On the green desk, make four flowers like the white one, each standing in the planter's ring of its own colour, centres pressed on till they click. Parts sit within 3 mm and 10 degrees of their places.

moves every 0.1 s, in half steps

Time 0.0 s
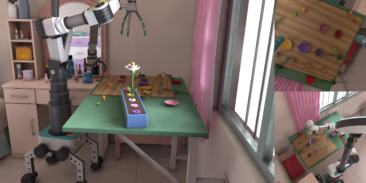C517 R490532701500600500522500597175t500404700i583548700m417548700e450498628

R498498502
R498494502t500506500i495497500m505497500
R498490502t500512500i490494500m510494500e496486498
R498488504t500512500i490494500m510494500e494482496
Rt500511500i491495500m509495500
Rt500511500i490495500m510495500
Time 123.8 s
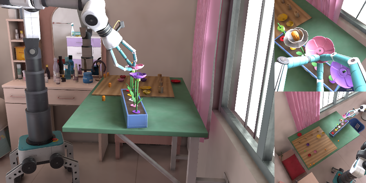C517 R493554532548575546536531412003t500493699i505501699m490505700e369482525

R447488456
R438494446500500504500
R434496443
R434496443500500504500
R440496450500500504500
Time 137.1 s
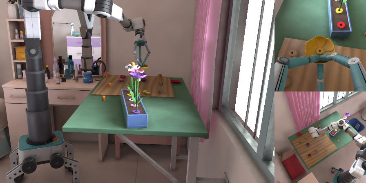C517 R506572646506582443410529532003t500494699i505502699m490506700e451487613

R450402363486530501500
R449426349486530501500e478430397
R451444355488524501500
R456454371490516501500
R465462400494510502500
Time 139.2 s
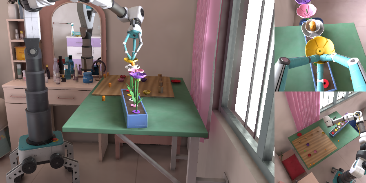C517 R492555587492577437419532549003t500494699i505502699m490506700e436472570

R498512496
R496510500
hold
hold
Rt500505498i494497497m510495496
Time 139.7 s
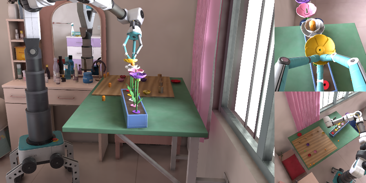C517 R492557587492576436419533549003t500494699i505502699m489506701e437473570

hold
hold
hold
R498484500
R498472504
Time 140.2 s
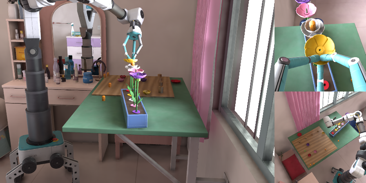C517 R492556587492576436419532549003t500494699i505502699m490506700e437473570

R500470524
R500478548502498498500
R503486570m508494497
R504494582502496500500
R504496588e531494560
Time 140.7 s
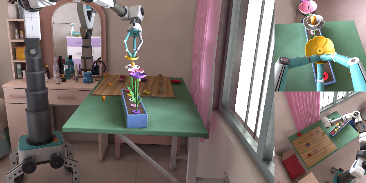C517 R493553597493577437419532548003t500494699i505502699m490506700e439472574

R504496586500496500500e531494564
R502496576500496500500
R500496560
R499496538
R497498520
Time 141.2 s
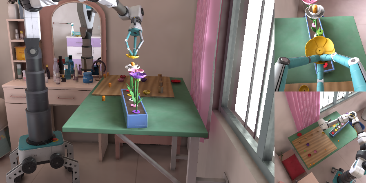C517 R494553609494577436418532546003t500494699i505502699m490506700e444471585

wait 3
R498496502
hold
R497496490
R494496470
R491498438
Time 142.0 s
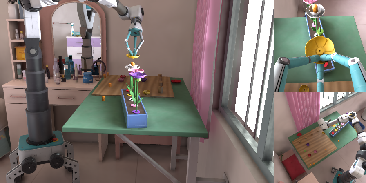C517 R494553608494577437418532546003t500494699i505502699m490506700e444471584

R489500409
R488502395
R488502397e458506423
R490504419e468502444
R492508450e479504465
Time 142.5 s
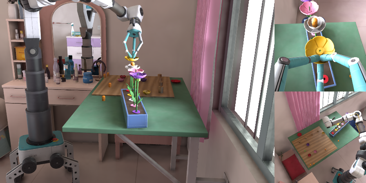C517 R493554592494577437418532547003t500494699i505502699m490506700e437472571

R494512476
R495514492
R496512498
hold
hold
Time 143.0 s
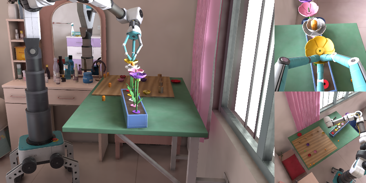C517 R492557587494577437417532547003t500494699i505502699m490506700e436473569

hold
hold
hold
hold
R498498504
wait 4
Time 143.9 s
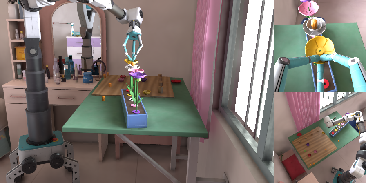C517 R492557587494577437418532547003t500494699i505502699m490506700e436473569

R496504500t500507498i492496497m510494496
R496510500t500512495i486493494m517490493
R496516500t500516493i481490491m522487490
R498516502t500512495i485492493m517490493
R498512502t500503499i495497498m505497498
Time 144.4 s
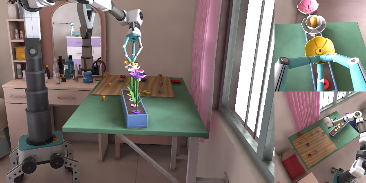C517 R492560587494577437417532546001t500495698i505502699m491506700e436474569

Rt500498501i501500500m499500500
Rt500498501i502501500m498500500
Rt500498500i502501500m498501500
Rt500497500i502501500m498501500
Rt500493500i505503500m496502500
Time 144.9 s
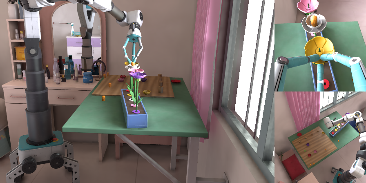C517 R492560587494577437418532546008t500491699i507503699m487508700e437474570

Rt500491500i508505500m494503499
Rt500493500m497501499
Rt500496500i504503501
R496496504m501499500
R497486516
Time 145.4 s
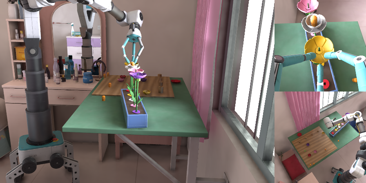C517 R492560588494577437418532547023t500482699i515508700m484509699e437474570

R499474534
R502466560504500500500i500501500
R506466586506500498500
R512480613512500497500e533484566
R516498637518502497500
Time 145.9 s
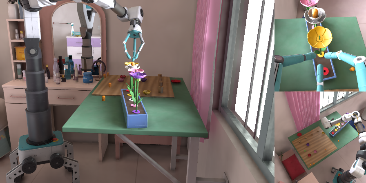C517 R494556601495579439418531548023t500482699i515509700m484509699e440473576

R519516653522502496500
R520530661526502498500t500497500i503501500m498502500
R522538661528502496500t500491500i508504500m493504500
R522546661530502496500t500486500i512507500m488507500
R522550659530502496500t500485500i513507500m487507500e527528590
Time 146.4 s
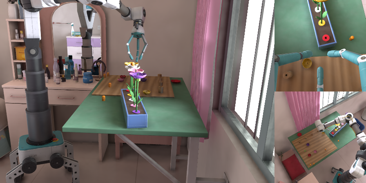C517 R499563632496588454419524554045t500471699i525514700m476514699e447474593

R522554659532502496500i509505500m491505500
R522556657532502496500t500496500
R522558657532502496500
R521562653530502496500
R521564653530502496500e505548592
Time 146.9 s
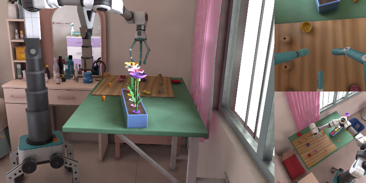C517 R504575663497596472420515559059t500464699i531518700m469518699e451482611

R521566653532502496500e503550598
R521568651532502496500e497552598
R521572647530502496500
R520574641530502496500
R519572627526502494500
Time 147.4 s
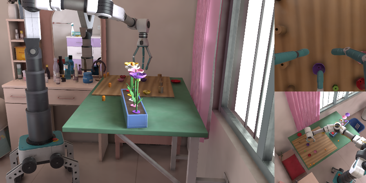C517 R509589693498600491422504562059t500464699i531518700m469518699e451492631

R516566607524502494500
R510556577
R506544552512502497500
R500528528
hold
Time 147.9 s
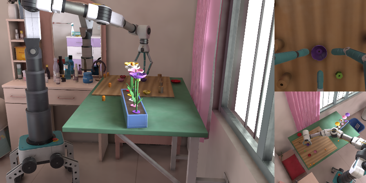C517 R511599706500600500422500563059t500464699i531518700m469518699e447501645

hold
hold
hold
hold
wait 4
R498510496500492500500
